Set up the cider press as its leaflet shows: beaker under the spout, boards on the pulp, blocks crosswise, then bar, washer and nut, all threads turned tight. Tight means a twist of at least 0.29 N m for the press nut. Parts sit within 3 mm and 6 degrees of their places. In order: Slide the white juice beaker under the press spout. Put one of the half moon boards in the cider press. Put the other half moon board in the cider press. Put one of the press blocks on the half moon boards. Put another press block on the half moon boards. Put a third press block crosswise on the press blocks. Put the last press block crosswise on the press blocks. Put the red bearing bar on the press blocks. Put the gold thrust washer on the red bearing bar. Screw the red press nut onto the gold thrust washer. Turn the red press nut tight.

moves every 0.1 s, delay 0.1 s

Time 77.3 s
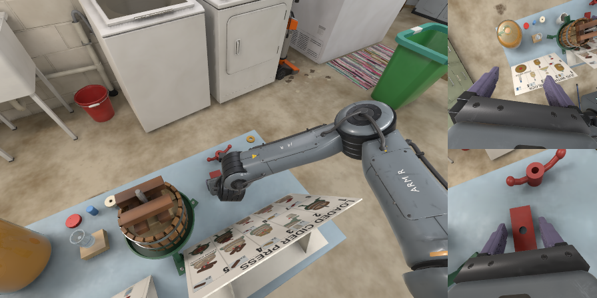C553 R495674346480581556594500533062e571576321 L371538241501598522600499501094e438490190 E471553

R500500500500500500460
R500500500500500500460
R500500500500500500490
R500500500500500500490
R500500500500500500490
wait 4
R499487500
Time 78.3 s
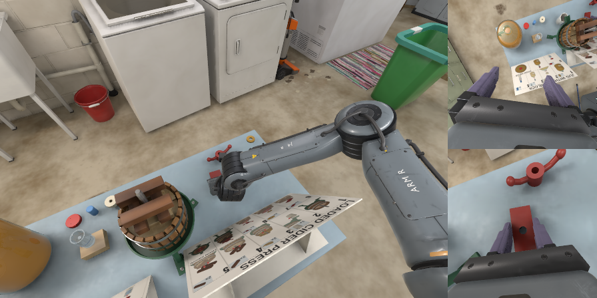C553 R495674346480581556594500533044e571576321 L371538241501598522600499501094e438490190 E471553

R499472499
R496461498500499500500
R492456493e497476500
R489453489500499500500e491472500
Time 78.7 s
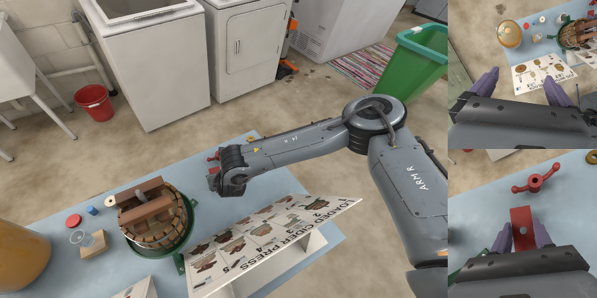C553 R494661345480581555594500534044e572569322 L371538241501598522600499501094e437490190 E471553

R486453486500498500500
R486453485500498500500
R485453485500498499500e484460494
R485453486500498499500e481447489
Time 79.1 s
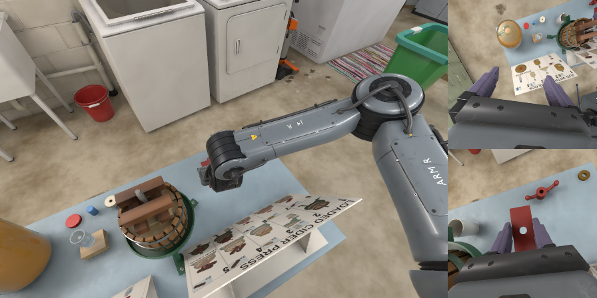C553 R488641338478581554593500537044e567555320 L371538241501598522600499501094e438490190 E471553

R484453485500498500500e483448485
R484455483500497500500e486452482
R483455482500497500500e486453478
R482456481500498500500e487459478
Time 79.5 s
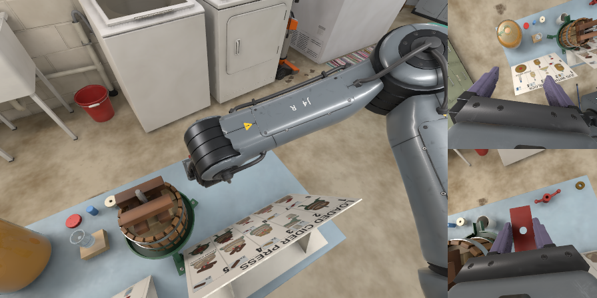C553 R481621331477581553591500540044e560533312 L371538241501598522600499501094e438490190 E471553

R482458479500498500500e487461475
R480460478500498500500e487466475
R478461477500498500500e486473477
R476465474500497500500e482471472
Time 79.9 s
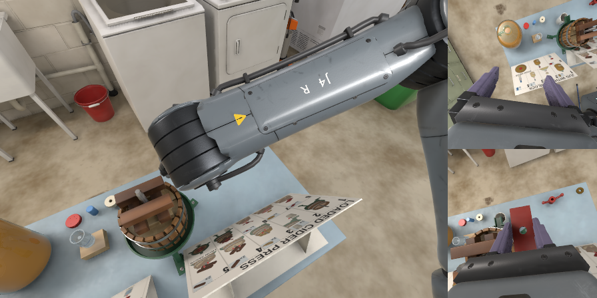C553 R472602321475581552590500543044e554518302 L371538241501598522600499501094e437490190 E471553

R474471470501497500500e479474471
R471483467501497500500e473486477
R470494466500498500500e471490477
R475501473500498501500e475490476
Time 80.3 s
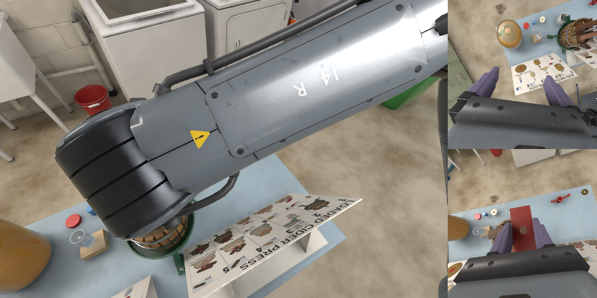C553 R460592308473581552588499547044e543510290 L371538241501598522600499501094e438490190 E471553

R483505481e482494483
R492504490
hold
hold
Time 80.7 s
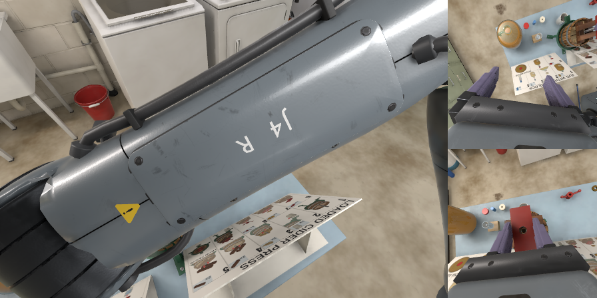C553 R454594300472581552588500548044e538508285 L371538241501598522600499501094e438490190 E471553

hold
R500505500
R500510500
R500510500
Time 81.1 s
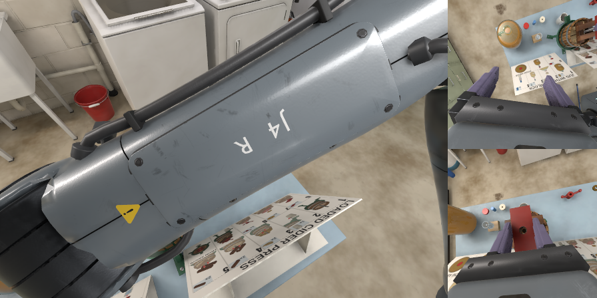C553 R454596300472581551588500548044e537510286 L371538241501598522600499501094e438490190 E471553

R500508500
R500512500
R500516500
R500515500
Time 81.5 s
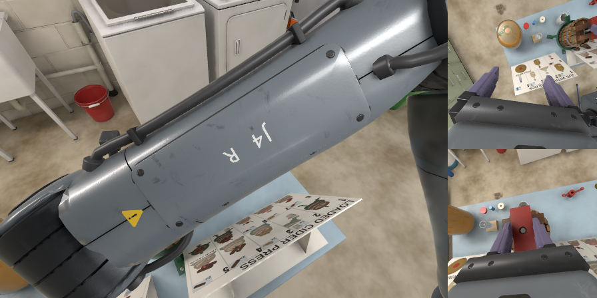C553 R454601300472581551588500548044e535512288 L371538241501598522600499501094e438490190 E471553

R500513500500500500513
R500508500
hold
hold
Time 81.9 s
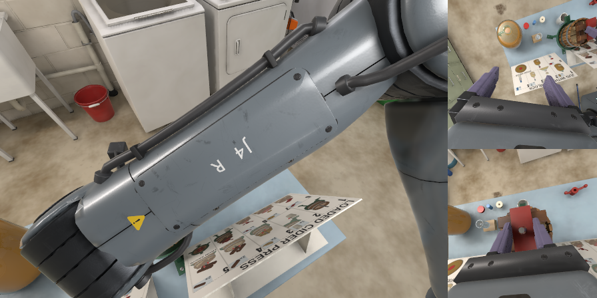C553 R454606300472581552588500548056e533514288 L371538241501598522600499501094e438490190 E471553

hold
hold
R503487497
R505473496e514486493
R508468509e521485496
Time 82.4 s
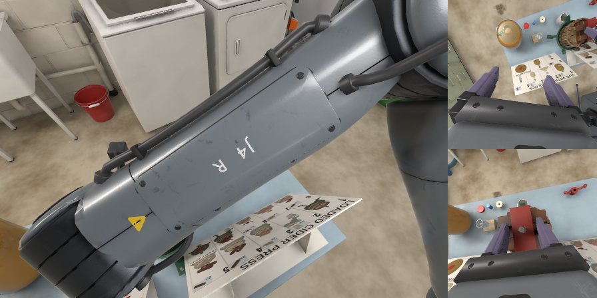C553 R455602300472581552588500548057e536511287 L371538241501598522600499501094e438490190 E471553

R512470524499502499500e526490503
R516479537499503499500e528496510
R519489543500502500500
R522499544500502500500
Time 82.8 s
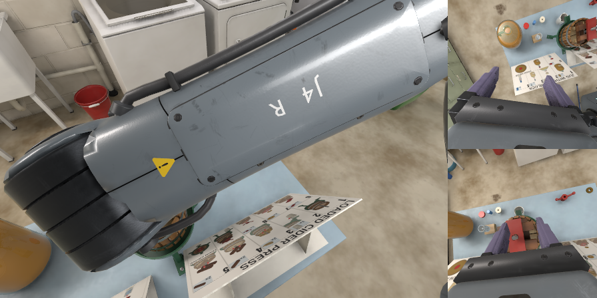C553 R461591312474582552589500546057e548509291 L371538241501598522600499501094e438490190 E471553

R525508543500503500500
R527513541500503500500
R529514540500503500500e525510515
R529516539500503500500e524511513
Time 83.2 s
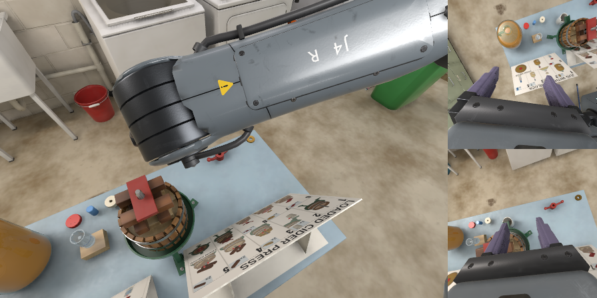C553 R472595331476582552591500542057e560513299 L371538241501598522600499501094e438490190 E471553

R529518538500502500500e524513514
R528519537500502500500e525520518
R529519537500503500500e526526520
R529521537500503500500e526530519
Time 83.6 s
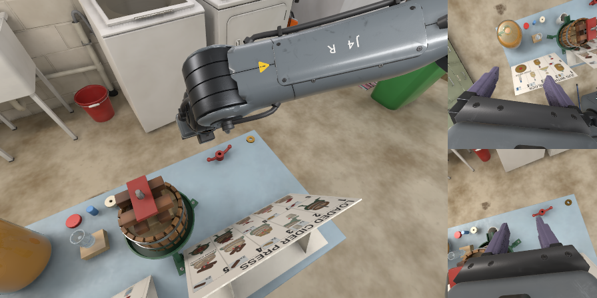C553 R485603348478582553592500539057e571522307 L371539241501598522600499501094e438490190 E471553

R529522536500503500500e525529516
R529523535e524530514
R528524534500502500500e523530512
R528526533500503500500
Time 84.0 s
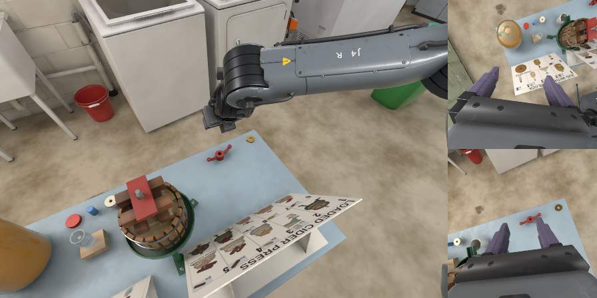C553 R498613364480582553594500535057e582536313 L371538241501598522600499501094e438490190 E471553

R527528532500503500500
R527530531500503500500e515524506
R527532530500503500500e516529506
R526534528500502500500e512526505
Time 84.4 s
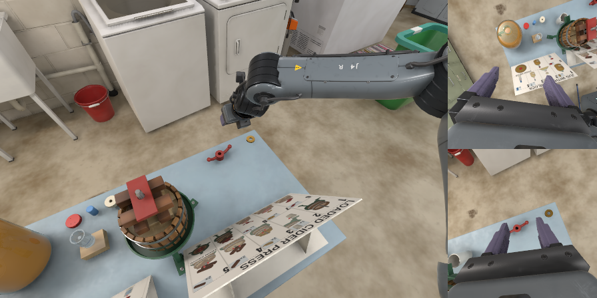C553 R510626379483583554595500531057e588547316 L371538241501598522600499501094e438490190 E471553

R525535526500502500500e508522504
R523537524500503500500e508528504
R523539522500503500500
R522541520500502500500
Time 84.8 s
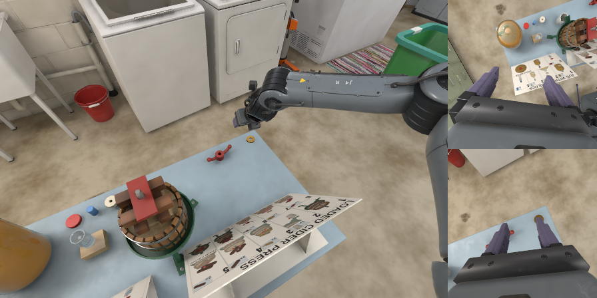C553 R521643390485583554596500527057e591559318 L371538241501598522600499501094e438490190 E471553

R520539518500502500500
R515533513500502501500
R510524509
R506512504501501500500
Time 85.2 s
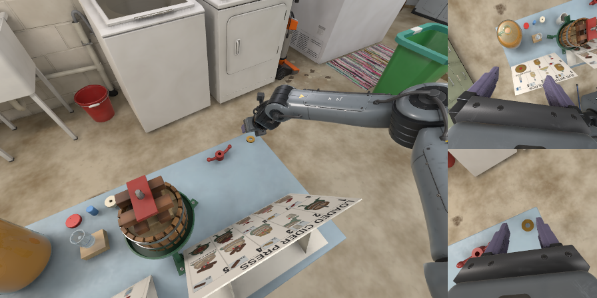C553 R529659397487583554597500524057e591567319 L371538241501598522600499501094e438490190 E471553

R501503501
hold
R500500500
R500501500
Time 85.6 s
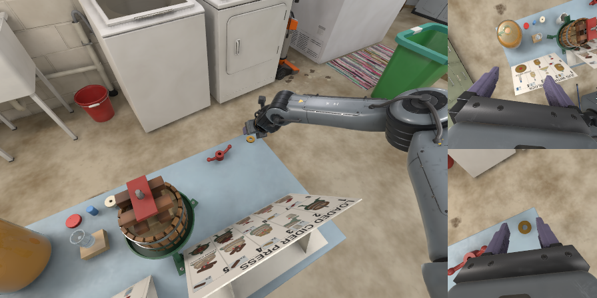C553 R530661398487583554597500524057e591567319 L371538241501598522600499501094e438490190 E471553

R499510502
R499519505
R498523505e493517502
R498523504e494519501
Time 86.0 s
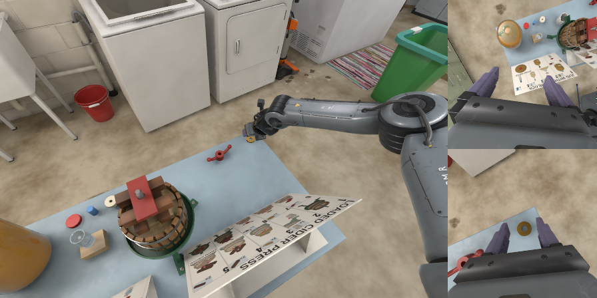C553 R530668400487583554597500524057e588572320 L371538241501598522600499501094e438490190 E471553

R500520502e494513501
R500514501
R500508500
R500502500
